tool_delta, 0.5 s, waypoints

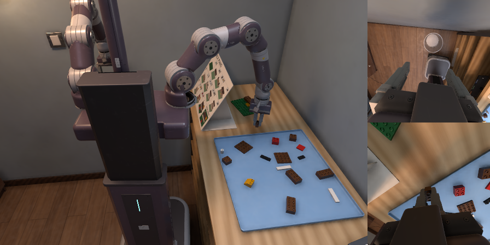R 337 809 1017, 0 100 0, 95 0 -30, 14. L -441 690 1330, 0 100 0, 100 0 -2, 94. Base. Camera 886, -2 62 79, 100 4 0

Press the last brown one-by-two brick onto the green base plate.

R498500499500500500486 L499499499 B511492527
